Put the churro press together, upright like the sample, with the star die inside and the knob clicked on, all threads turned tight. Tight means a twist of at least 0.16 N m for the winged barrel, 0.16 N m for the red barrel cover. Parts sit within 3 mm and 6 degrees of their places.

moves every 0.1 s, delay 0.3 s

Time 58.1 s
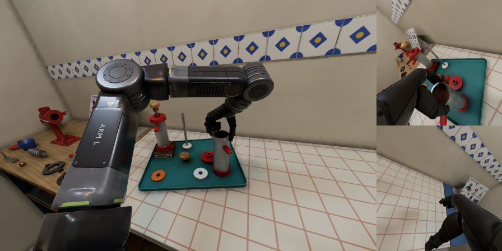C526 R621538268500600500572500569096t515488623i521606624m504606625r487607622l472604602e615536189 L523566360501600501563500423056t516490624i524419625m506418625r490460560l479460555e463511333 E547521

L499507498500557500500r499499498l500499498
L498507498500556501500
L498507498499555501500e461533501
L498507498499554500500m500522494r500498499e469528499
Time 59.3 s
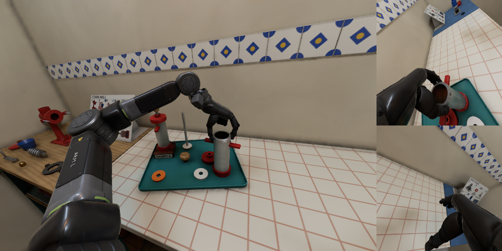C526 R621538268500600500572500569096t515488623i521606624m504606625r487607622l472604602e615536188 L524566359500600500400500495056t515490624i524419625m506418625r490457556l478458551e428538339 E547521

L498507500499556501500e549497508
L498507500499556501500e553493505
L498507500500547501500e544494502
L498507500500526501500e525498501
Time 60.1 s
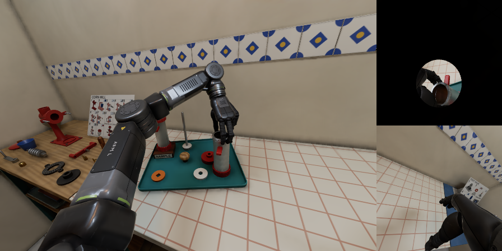C526 R621538268500600500572500569096t515488623i521606624m504606625r487607622l472604602e615536188 L522566359500600501477500597056t515490624i524420625m506418625r490457556l478458551e458536345 E547521

L499500500t501486499i499507499m500507499
Lt500501500i500499500m500499500
Lt500501500i500499500
L498500499t500502500i500499500m500499500
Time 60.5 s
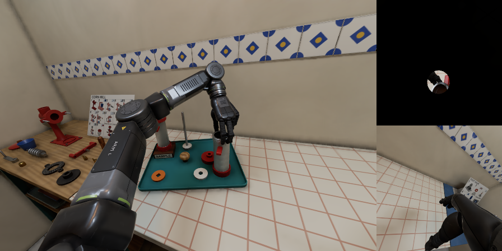C526 R621538268500600500572500569096t515488623i521606624m504606625r487607622l472604602e615536188 L522566359500600500478500597057t515490624i524420625m506418625r490457556l478458551e458536345 E547521

L499500499500499500500t500502500i500498500m500498500
L500499500500493500500t500505500i500495500m500495500r500500501l500500501
L501498501500483500500t500508500i500490500m500489500r500503503
L500498501500467500500t500506500i500492500m500491500r500502506l501502505
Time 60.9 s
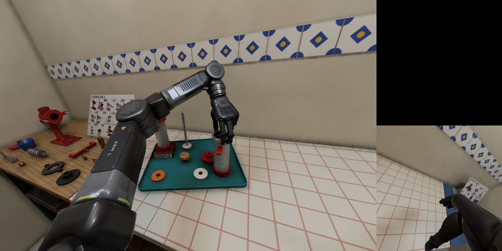C526 R621538268500600500572500569096t515488623i521606624m504606625r487607622l472604602e615536188 L522566359500600500478500597062t515493624i524417625m506416625r490457556l478458551e458536344 E547521

L500498500500453500500t500502500m500496500r500500505l500501504e457501496
L499498499500446499500m500501500r500500503
L499498498501446499500r500500502l500500502
L499499499500445499500r500500502
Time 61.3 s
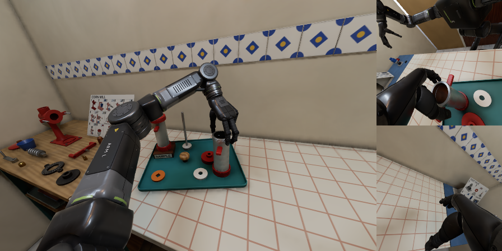C526 R621538268500600500572500569096t515488623i521606624m504606625r487607622l472604602e615536188 L522566359499600500447499585078t515500624i524408625m506406625r490459560l479460554e452537344 E547521

L500499499500444499500r500500502l500500502e463502488
L500499499500446499500r500500502l500500502
L501498498501448499500
L501499498501447500500r500500502e494491495
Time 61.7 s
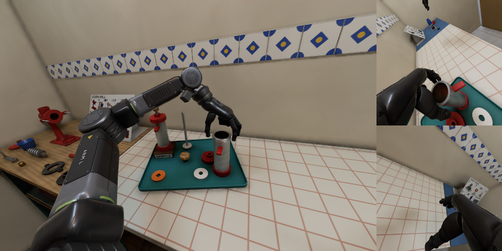C526 R621538268500600500572500569096t515488623i521606624m504606625r487607622l472604602e615536188 L522566359499600499403499522077t514499624i524408625m506407625r490459563l478460557e434539341 E547521

L501499498500447500500r500501501l501501501
L500498499500447500500
L500499499500446500500e524473500
L500499499501444500500
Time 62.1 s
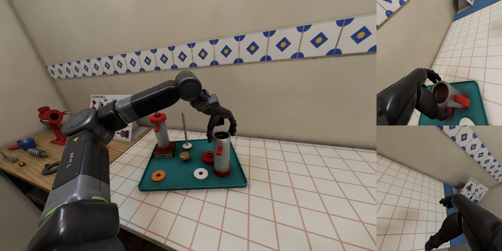C526 R621538268500600500572500569096t515488623i521606624m504606625r487607622l472604602e615536188 L523566359499600499414499449077t514499624i524408625m506407625r490459565l478460559e426537338 E547521

L500498499501444501500
L500498498500445501500e548470498
L500499498500444501500
L499499499500445501500
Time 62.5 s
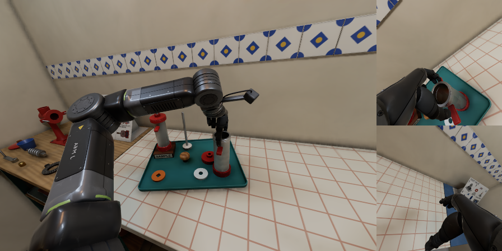C526 R621538268500600500572500569096t515488623i521606624m504606625r487607622l472604602e615536188 L523566359501600500473500404077t514499624i524408625m506407625r490460566l479461560e434527337 E547521

L499500499499445501500e549480491
L499500499499445501500e548479487
L499498498500445501500e545482485
L499498498500463501500
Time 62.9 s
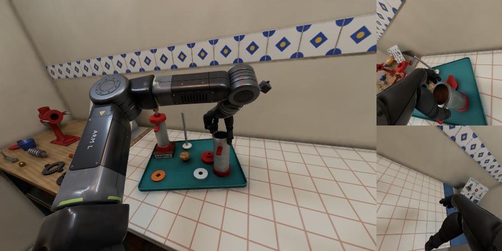C526 R621538268500600500572500569096t515488623i521606624m504606625r487607622l472604602e615536188 L523566359501600500549499413077t514499624i524408625m506407625r490460566l479461560e453518337 E547521

L500498499500484500500
L499499499500497500500
hold
hold
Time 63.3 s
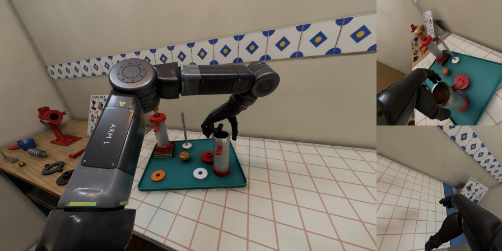C526 R621538268500600500572500569096t515488623i521606624m504606625r487607622l472604602e614536188 L522566359500600500591500458077t514499624i524408625m506407625r490460566l479461560e469511332 E547521

hold
Lt501499500i500502500m500502500
L499499500t501495500i500505500m500505500
Lm500505500
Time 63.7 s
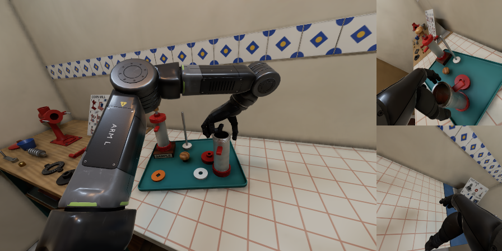C526 R620538268500600500572500569096t515488623i521606624m504606625r487607622l472604602e615536188 L523566359500600500591500459077t514499624i524408625m506407625r490460566l479461560e470511332 E547521

Lt500495500i500505500m500505500
Lt500495500i500505500m500505500
Li500505500m500505500
Lt500496500i500505500m500505500
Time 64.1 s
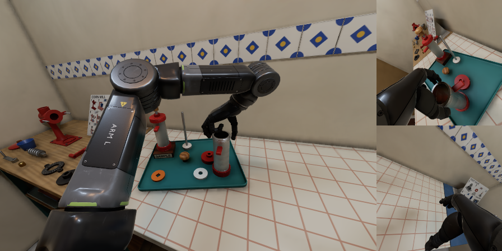C526 R621538268500600500572500569096t515488623i521606624m504606625r487607622l472604602e615536188 L522566359500600500591500459069t515496624i524412625m506411625r490460566l479461560e470511332 E547521

Lt500501500i500505500m500505500
Lt500495500i500502500m500502500
Lt501478498i499509499m500508498r500499498l500500498
Lt502462493i498516498m500515497r500500497
Lt503457490i498520497m500519495l501500497
Lt504457488i498523496m500521494r500500497
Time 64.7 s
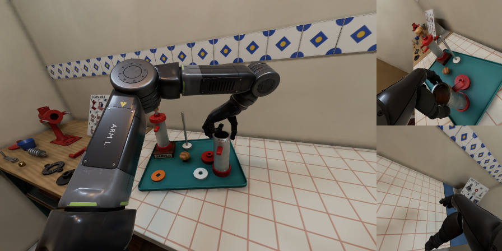C526 R621538268500600500572500569096t515488623i521606624m504606625r487607622l472604602e615536188 L522566359500600500591500459061t515494624i524418625m506418625r490460566l479461560e470511332 E547521

L499502499500505500500r500500497l501499497
L499506499500513500500r500500497
L499507500500528500500r500500497l500500498
L499507500499544500500t503458489r500500497l500500498e469501504
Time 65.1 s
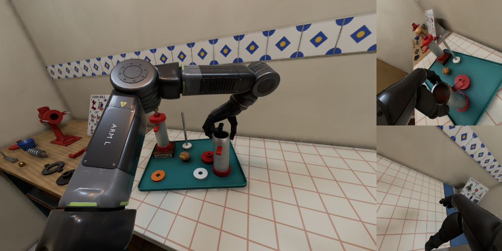C526 R621538268500600500572500569096t515488623i521606624m504606625r487607622l472604602e615536188 L522566359500600500591500459057t515490624i524418625m506418625r490460563l479461557e470511332 E547521

L499507500499553500500e459505505
L499507500499556500500e453511506
L500507499499557500500r500499498l500499498e450526511
L500507499500556501500e450535512
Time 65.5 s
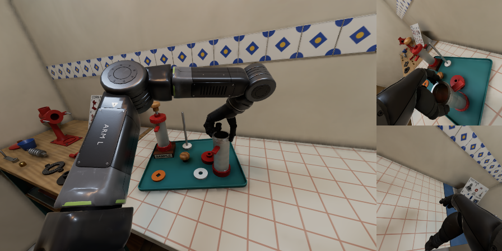C526 R621538268500600500572500569096t515488623i521606624m504606625r487607622l472604602e615536189 L523566360501600500570500429056t516490624i524418625m506418625r490460559l479460554e462511333 E547521

L499507499500556501500e451537508
L499507498499556500500r499498499l500499499e454535503
L499507498499556500500e460534501
L499507498500554500500e470530500
